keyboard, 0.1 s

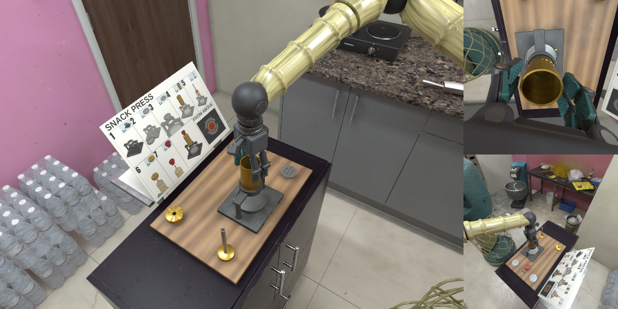R 17 684 606, 0 100 0, -57 0 82, 69. Camera 901, -4 72 69, 100 5 0

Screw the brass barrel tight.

> q11
